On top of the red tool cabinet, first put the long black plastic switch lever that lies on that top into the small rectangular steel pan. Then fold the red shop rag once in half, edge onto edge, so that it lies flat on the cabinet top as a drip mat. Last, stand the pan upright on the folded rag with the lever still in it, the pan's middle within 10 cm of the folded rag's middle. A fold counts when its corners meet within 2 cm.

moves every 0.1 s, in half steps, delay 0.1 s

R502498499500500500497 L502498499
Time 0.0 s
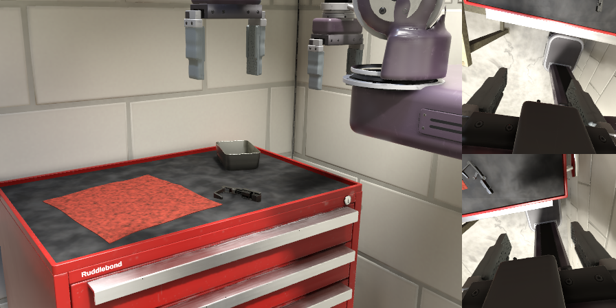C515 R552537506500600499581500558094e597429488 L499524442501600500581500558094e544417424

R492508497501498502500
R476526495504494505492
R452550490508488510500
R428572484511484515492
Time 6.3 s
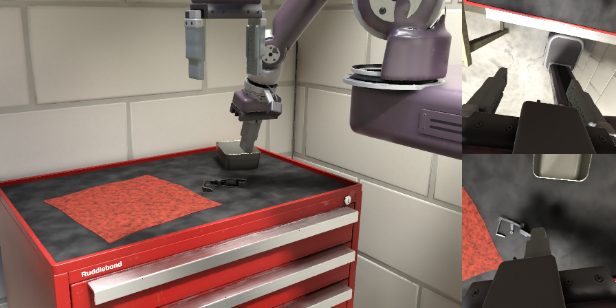C515 R509575524482596523586503552000e565469496 L499524442501600500581500558094e544417424

hold
R500500496500486500508
R498504494500470500521
R494510492502452499500
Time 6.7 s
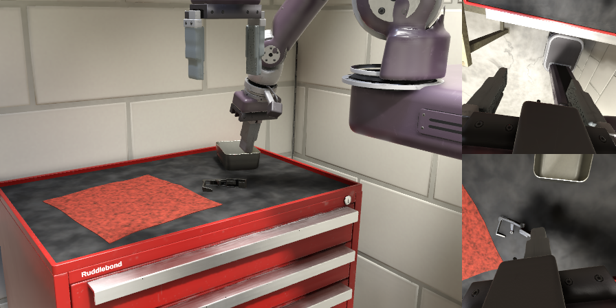C515 R508575524481596522584503555000e565469496 L499524442501600500581500558094e544417424

R493514488502438499514
R490516487500430500500
R490516487500428500513
R493516488502428499500
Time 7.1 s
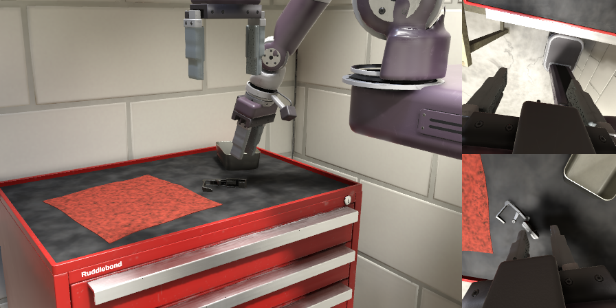C515 R506578522474596514555503584035e564470498 L499524443501600500581500558094e544417424

R493516488502432499496
R489534489500454500500
R486552493501478502500
R488554496501492502500
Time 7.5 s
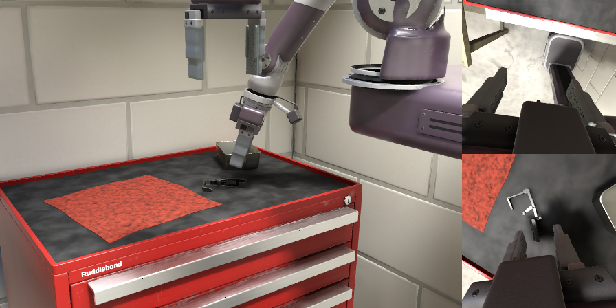C515 R504583519471596502513502599044e563475501 L499524442501600500581500558094e544416424

R491544499
R494532500
R497522499500500500497
R500510500
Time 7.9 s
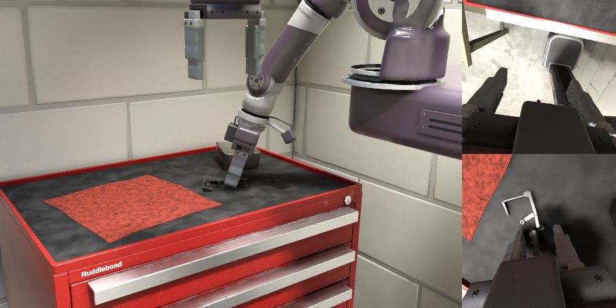C515 R501593519471596501510502600044e561486502 L499524443501600500581500558094e544417424

hold
hold
hold
hold
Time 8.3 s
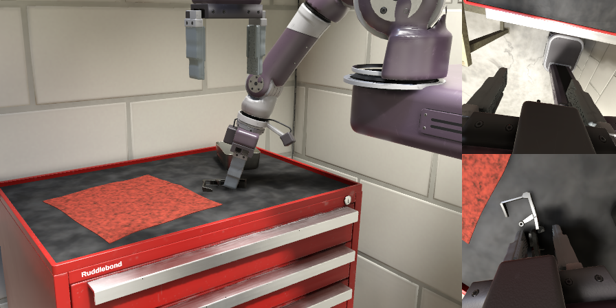C515 R501594519471596501510501600041e561487502 L499524442501600500581500558094e543417424

hold
R503500497
R502498495498502501495
R502496495
R503496497500500500495
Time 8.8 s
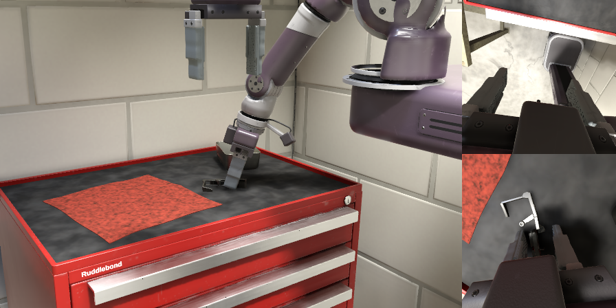C515 R501594519471596501510502599038e561486501 L499524443501600500581500558094e543417424

hold
R504498498501500502495
hold
R502498499498500501495
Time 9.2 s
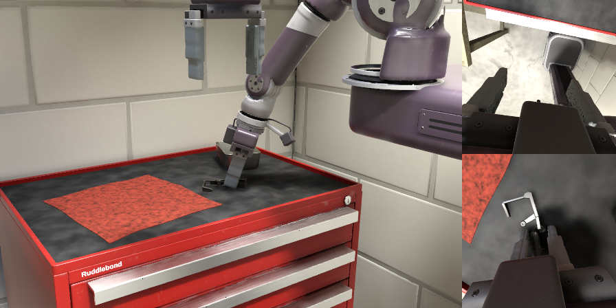C515 R501593519471596502510501599028e561486501 L499524442501600500581500558094e544417424

hold
R502498499500500500495
hold
hold
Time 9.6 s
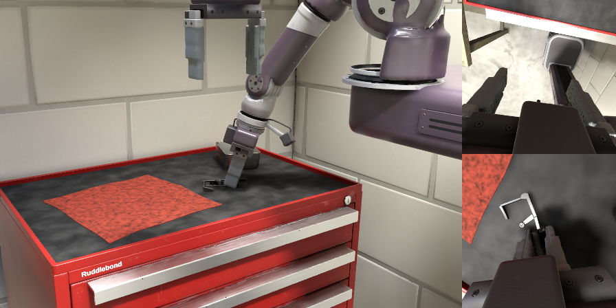C515 R500593519471596501510502599021e561486501 L499524443501600500581500558094e544417424

hold
R504476500500500500495
R505450502
R507422506
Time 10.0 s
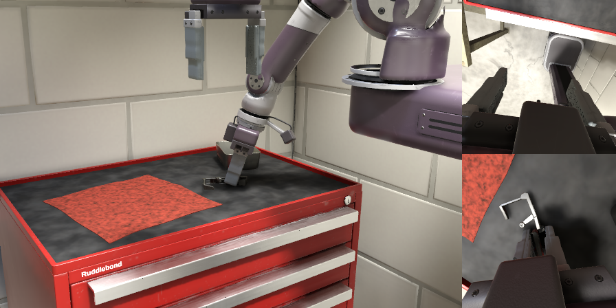C515 R501590519470596501510502599021e561485501 L499524443501600500581499558094e544417424

R509412511500506500500
R508432525500528500500
R510462539500554500500
R511484552500568500500
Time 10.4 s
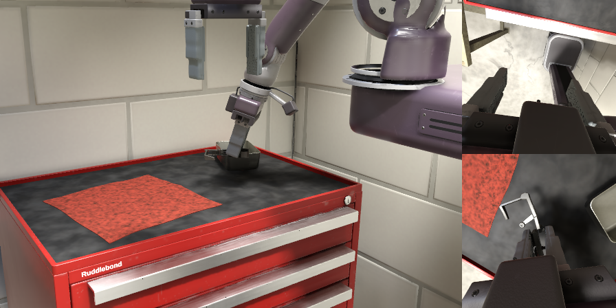C515 R502576522471595505524502597021e564472501 L499524442501600500581500558094e544416424

R511492556500570500500
R511494558500570500500
R511494558500572500500
R514494559501572502500
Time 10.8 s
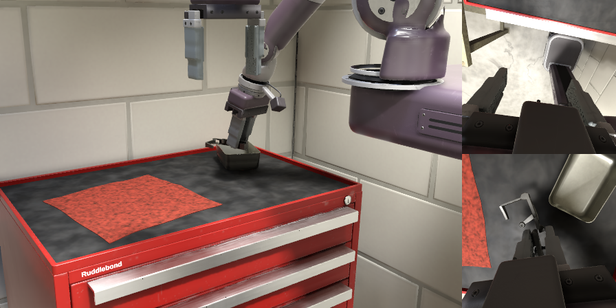C515 R504574534477596518568502573021e564472503 L499524443501600500581499558094e543417424

R516494558503572501500
R517494556502570499500
R513494551500566500500
R511494541501554502500
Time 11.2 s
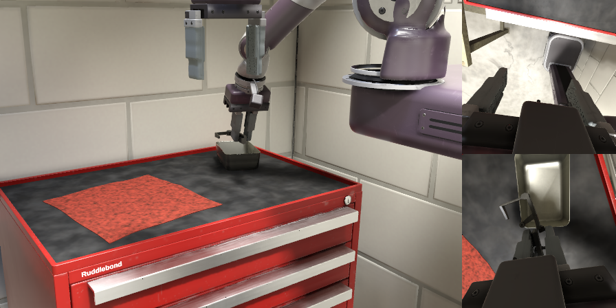C515 R506574546490596527595502530021e563477506 L499524442501600500581500558094e544416424

R510496528501538502500
R508498514500520500500
hold
hold
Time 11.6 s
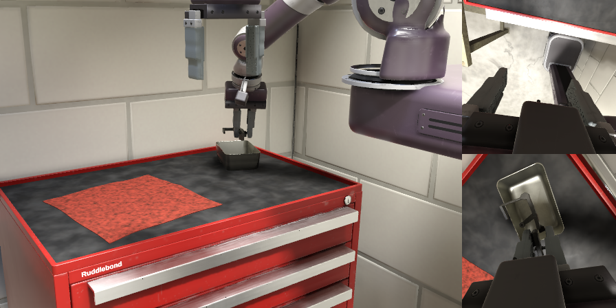C515 R507573552496596529600502507021e563482508 L499524443501600500581500558094e544416424

hold
hold
hold
R502512514501498502490
R501528528
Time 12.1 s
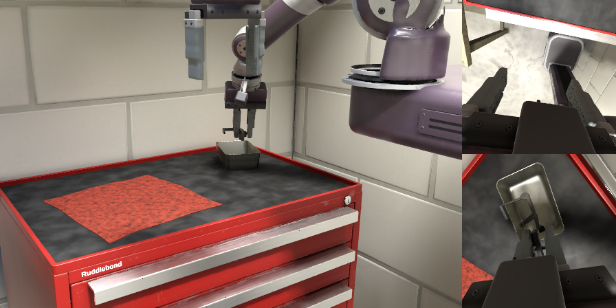C515 R507574552496596529600502507021e563482508 L499524442501600500581500558094e544417424

R501546534500496500500
R500554532
R500556520
R501552508503498501500
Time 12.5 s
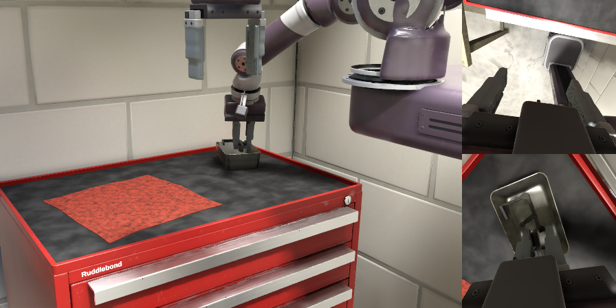C515 R507584558496596528600501509021e563494512 L499524443501600500581500558094e544417424

R503540501
R504526498
R504512498
R504504498500500500510
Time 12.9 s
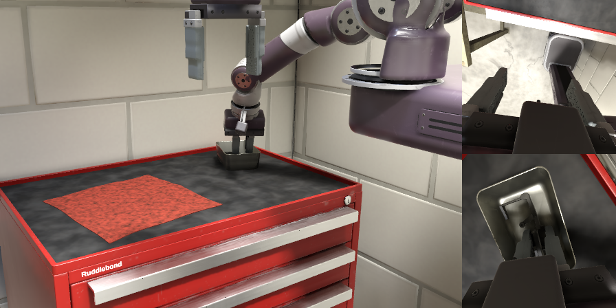C515 R507592559496596529599501510021e563504512 L499524442501600500581500558094e544416424

R502498499500500500508
hold
hold
hold
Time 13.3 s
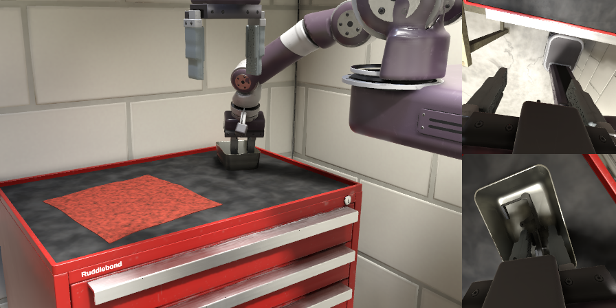C515 R507592559496596529599501510029e563505512 L499524442501600500581500558094e544417424

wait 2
R504476498 L491512499500492500496
R503450497 L475532502500484500486
R501426491 L454556504502474499500
R501422482500496500500 L437574505503464501488
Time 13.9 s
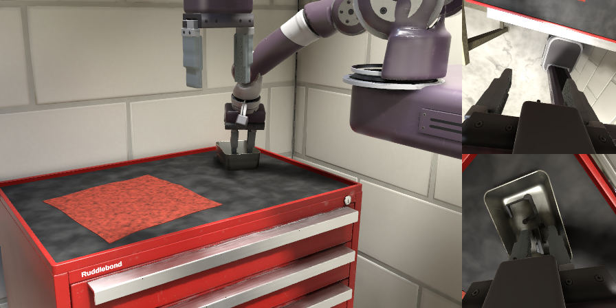C515 R507586558495595529599502510029e563499512 L495529443501600500577499564080e539418426

R496440469499474498500 L425586503503458501500
R494466455500448494500 L421592503503454501489
R492488445501434493500 L419596503503452501500
R492498438501430493500 L419596503501452502489
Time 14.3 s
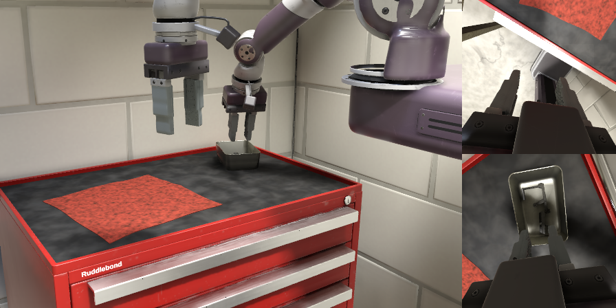C515 R505575551490595528594500535029e563484509 L479547444502600502553497585057e516428432

R490502435500430494500 L420596505501454502500
R490502435500430494500 L420594505503454503490
R492504434501430493500 L424588506503456503500
R492504434501430493500 L430580503502460504496
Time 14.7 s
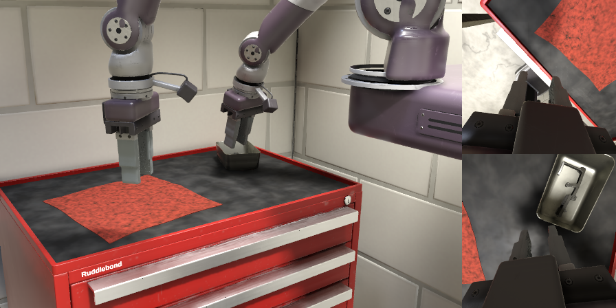C515 R502576538481596521564495576029e563477504 L462568445502600503522496597036e495446435

R492502434500430494500 L447560503502468504500
R494502433500430494500 L467538503501478502500
R494502433500430494500 L486516502
R494504433501430493500
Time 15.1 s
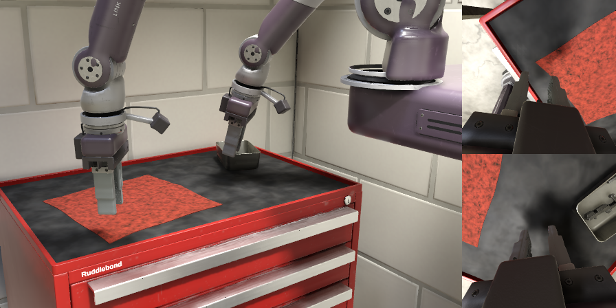C515 R500577524477597512518493598029e562474500 L451580446501600504502496600032e486461435

R494504433502430495500
R494504433500430496503 L502498499501500502500
R494502433500430494500 L502498499
R494502433501430493500
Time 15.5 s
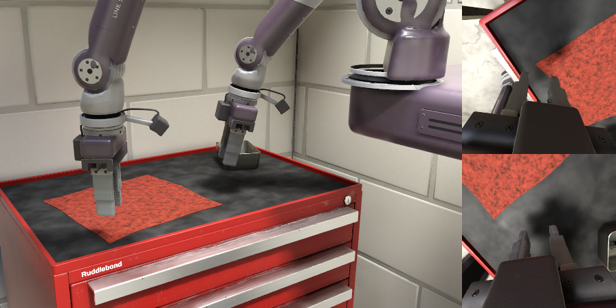C515 R498578510478598501468492594032e560475496 L451580445500600504502496600032e485462435

R495502435502430495500
R497504436500430496500
R497502436500430494500
R497502441501434493500
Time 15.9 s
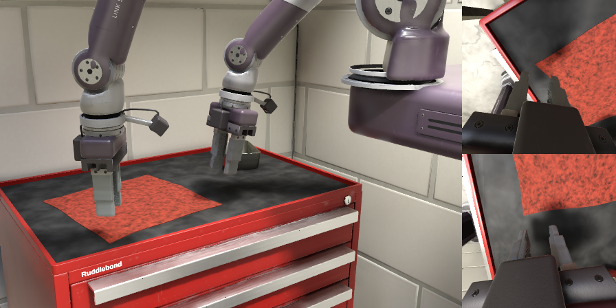C515 R496579497484598492425494566032e558477490 L451580445500600504502496600032e485462435

R497502451500446496500
R500500468501464497500
R501498482500482500500
R504500494500494500500
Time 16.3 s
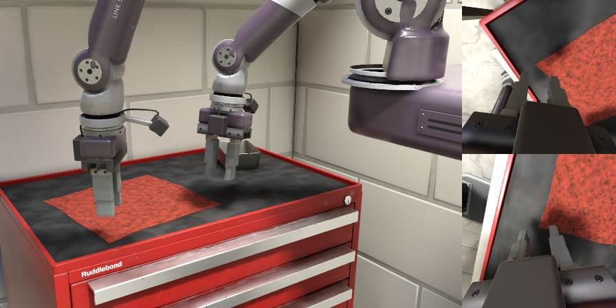C515 R495580487491599489407496537032e556481486 L451580445500600504502496600032e485462435

hold
R504498500
hold
hold
L504496498
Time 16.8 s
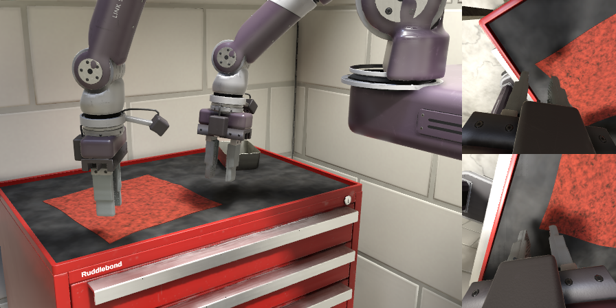C515 R495580487491599489407496536032e556481485 L451580446500600504502496600032e485462435

L506496500
hold
hold
hold
R501516497 L500516500
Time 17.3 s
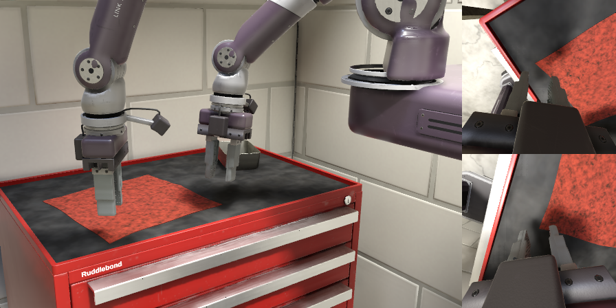C515 R495580487491599488407496536032e556481485 L451580446500600504502496600032e486461435

R501536497 L497536499
R500550496 L497550499
R500552496 L498552501
R501542497 L501542502
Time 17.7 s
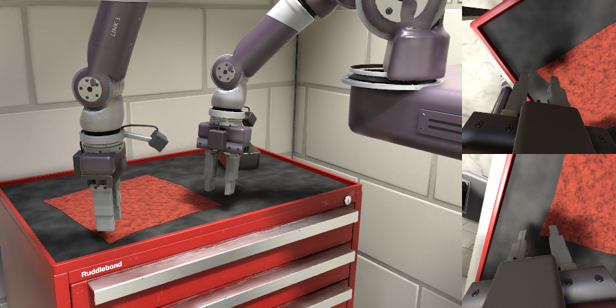C515 R495588487492599488407496536032e555487485 L450588446501600504502496600032e483467436

R504526498 L503526501
R504518498 L504518498
R504516498 L504516498
R504510498
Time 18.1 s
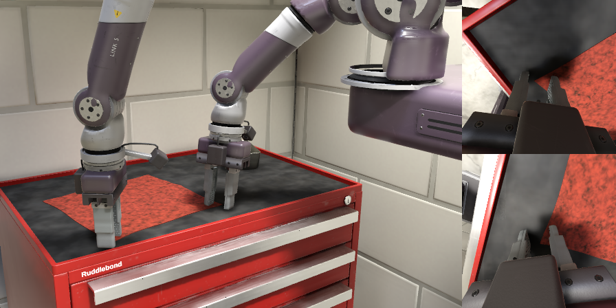C515 R495594486491599488407496536032e554494485 L450594446500600504502496600032e481474436

hold
hold
R500508500500500500496 L502506504500500500496
R496506502500500500487 L503504507501500502486
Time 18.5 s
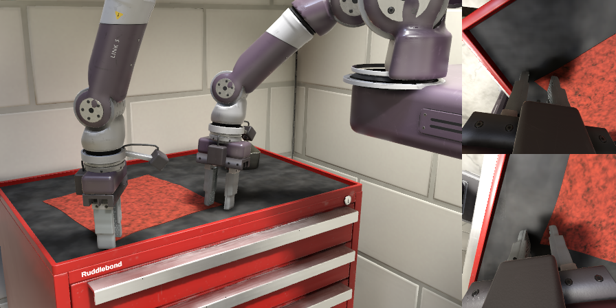C515 R495594486492599489407496536032e554495485 L450594446500600504502496600032e481475437

R490506502 L505504511
R493506503499500503490 L505504511500500500491
R494506502 L505504511
R496504502500500500495 L506504508500500500495
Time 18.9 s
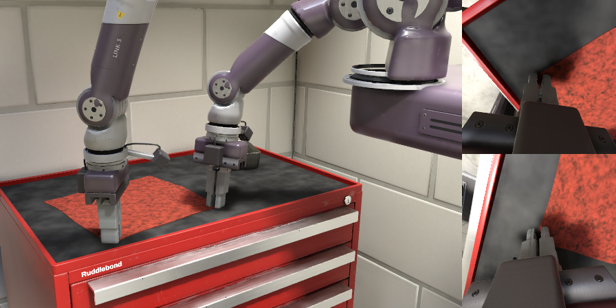C515 R493594487491599489407495536008e554496485 L451594448500600504502496600008e481474438

L505502507
R500502500 L506500504
R500500500 L505498502
R503498501 L503496501
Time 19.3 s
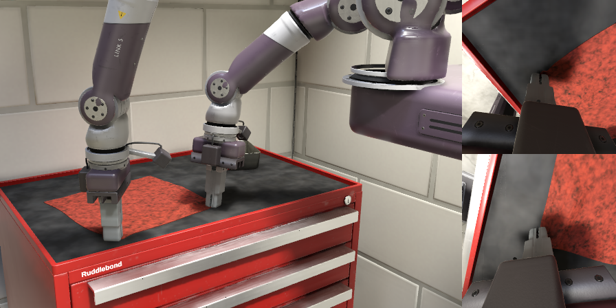C515 R492594487491599489407496536002e554498485 L451594449500600504502496600002e482474439

R504496500
hold
hold
hold
hold
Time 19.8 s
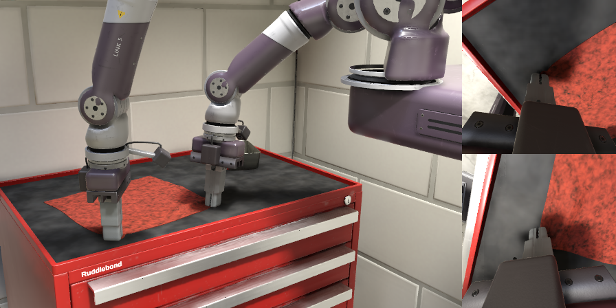C515 R492594487491599489407496536002e554497485 L451594449500600504502496600002e482474439

R506498498
hold
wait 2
R508482494 L509482496500498500500
R512466488498504501500 L516466491500494500500
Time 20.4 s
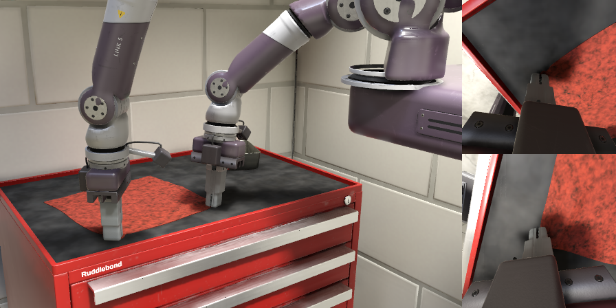C515 R492594487491599489407496536002e554497485 L451594449500600504502496600002e482474439

R516454480498508501500 L522454484500490500500
R522450476499512503500 L526450480499484498500
R528444469497520503500 L532446472499474498500
R535442464497526503500 L536442466499466498500
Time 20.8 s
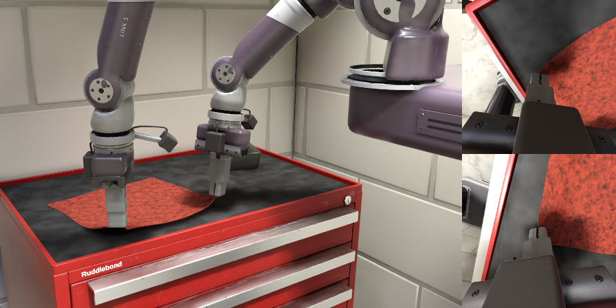C515 R495586483489599488409495541002e555485483 L455586446500600504495496600002e485465437

R538440462497530503500 L538440462499460498500
R538440462496532506500 L538440462499460498500
R532442467496532506500 L534444466499458498500
R523448477495532504500 L526450478498456496500
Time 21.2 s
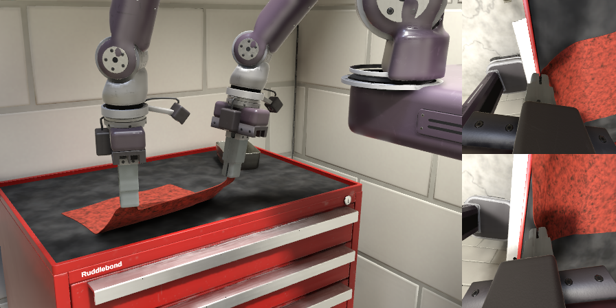C515 R502573476483598489420492559002e561467479 L462574439499600504468496595002e491452431

R495468504495532504500 L498468505497458497500
R468490533495530504500 L471490534497460499500
R454504550495528504500 L454504550499462498500
R449508554495530504500 L451508553499462498500
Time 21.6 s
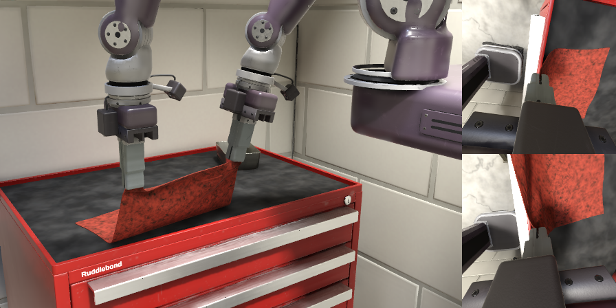C515 R501566476477597491436492576002e563461478 L462567439499600502441498581002e494448432

R453510552494534507500 L454510550500456500500
R457512548493536509500 L460512545500450500500
R462516544491538510500 L463516541500448500500
R464522543491538510500 L465522541498450501500
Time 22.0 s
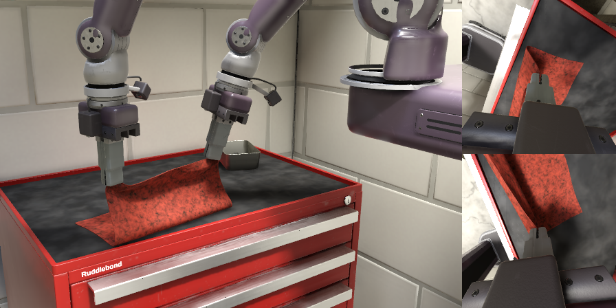C515 R490569487472596493456494590002e560469484 L451569450501600501419500558002e490454438

R465530541493532509500 L464530539499456503500
R470534536492528508500 L469534535501462502500
R475532528494522507500 L475534528501470502500
R483528522496518506500 L481528521501476502500
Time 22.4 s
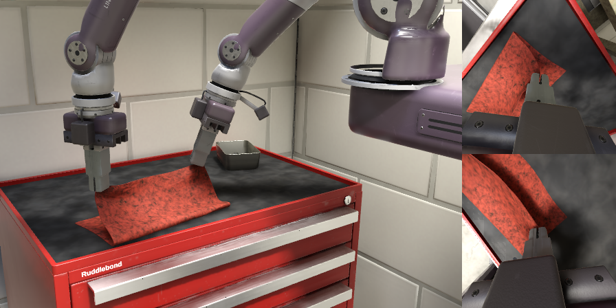C515 R482575496465593495479498598002e557479488 L443576458501600500404500529002e486465443

R492516512 L492516512500486500500
hold
L504496498501500502500
hold
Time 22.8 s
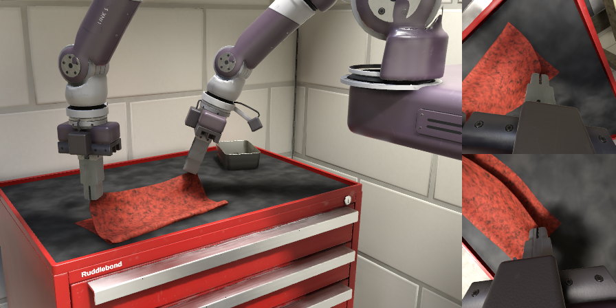C515 R479580499462593496487499599002e556484490 L440580461501600500402501518002e484470445

hold
R503498501500502500500
R501500502 L501500502
R495512509498504501500 L491510504500496500500
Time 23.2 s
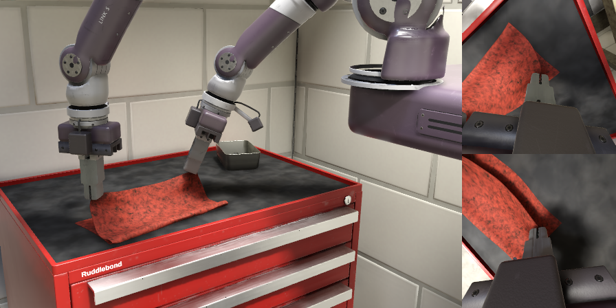C515 R479580499462593496487499599002e556484490 L440580461500600500402500518002e484470445

R488524518499506503500 L482524508500490500500
R484532524499508503500 L478532509500488500500
R484530524499506503500 L479532511501492502500
R486526519499504503500 L483526511501496502500
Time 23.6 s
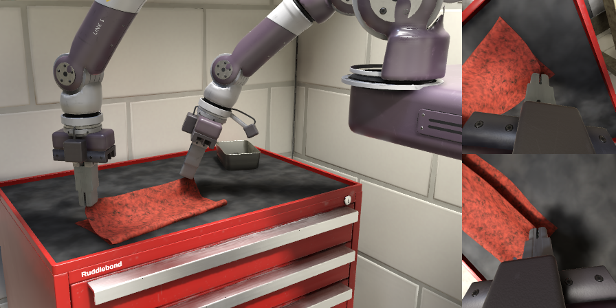C515 R477584502462592497491500600002e555491491 L437585462501600500401501512002e482477446

R492522512 L489520511
R498512505 L498510505
R503502501500500500528 L503502501500500500528
hold
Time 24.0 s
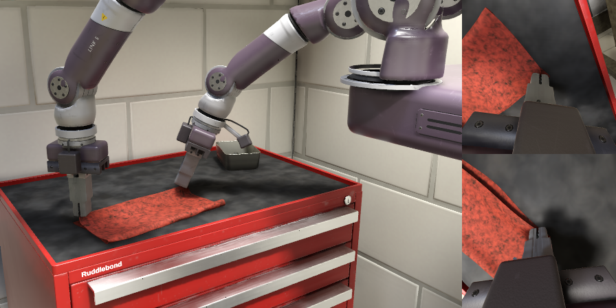C515 R474589505461592497493500600002e555501493 L434590464500600500401500511002e481484447

hold
hold
R504494500 L502494499
R503476503 L500476500
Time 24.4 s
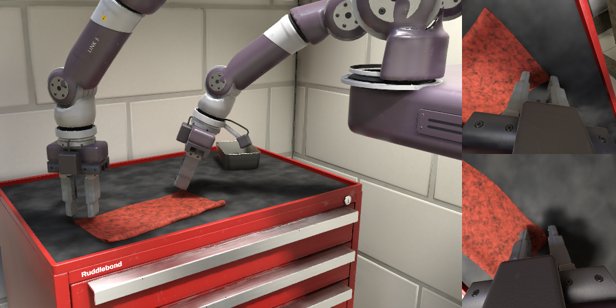C515 R474589505461592497493500600030e555501493 L434590464501600500401501511030e481484447

R504456505 L497456499
R504446505 L497446499
R506450504 L499450498
R505468502 L502468499
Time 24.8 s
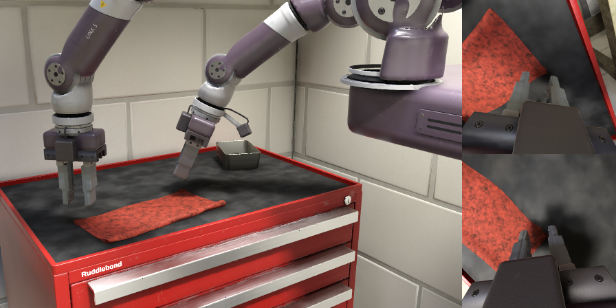C515 R474581506461592497493500600030e555492493 L432581464500600500401500511030e482477446

hold
hold
hold
R499514498
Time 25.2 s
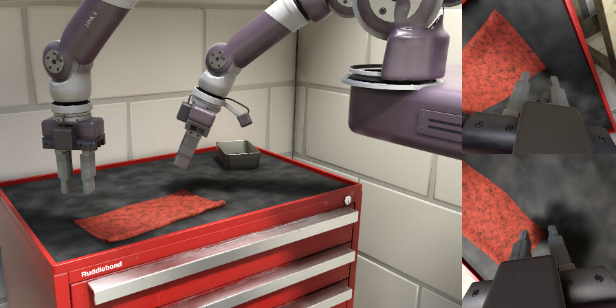C515 R474579506461592497493501600030e555491493 L432579464501600500401500511030e482476446

R497532497500500500496
R496542495
R496542495501500502500
R498536496
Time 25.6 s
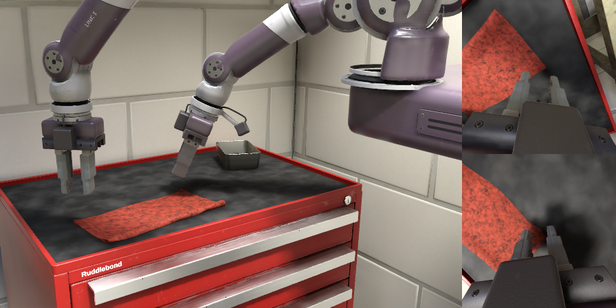C515 R472584506462592497493501600026e555499493 L432579464500600500401500511030e482476446

R502528499
R504520498
R506518500
R504508500
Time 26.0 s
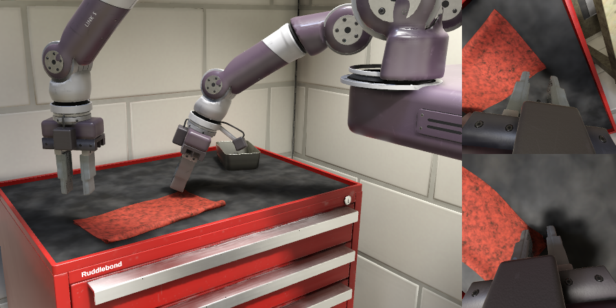C515 R472591506461592497493500600026e555508492 L432579464501600500401501511030e482476446

hold
L502496499
R506498498500500500474
hold
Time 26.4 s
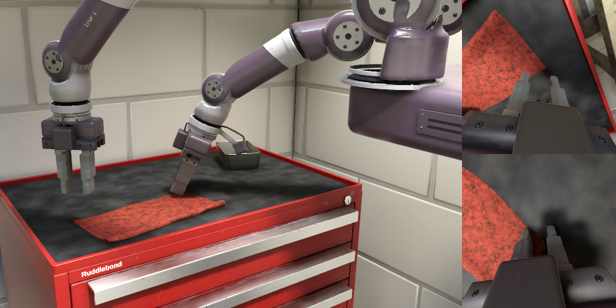C515 R472593506461592497493500600026e556510492 L432579464501600500401501511030e482476446

hold
hold
hold
hold
hold
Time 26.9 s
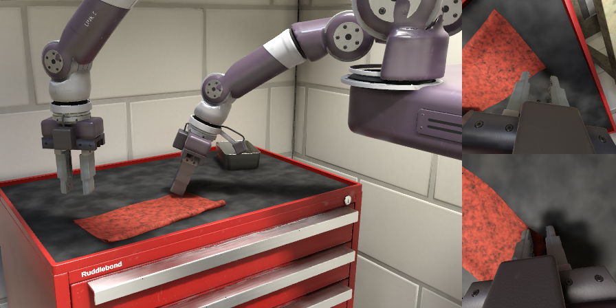C515 R472593506461592497493500600008e556510492 L432579464501600500401501511030e482476446

hold
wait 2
R508484499487500501500
R510472498475500502500
R513466499467500503500
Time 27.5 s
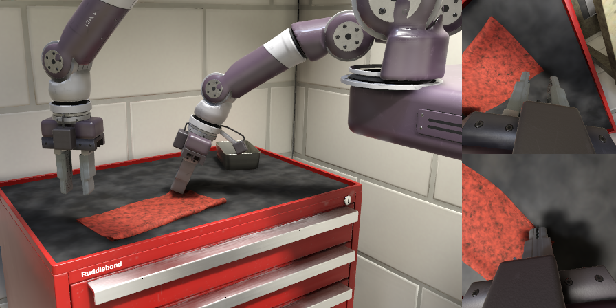C515 R472592505461592494493503600002e556509493 L432579464501600500401501511030e482476446

R513472501467500503500
R516490506477500501500
R515506511
R511508506
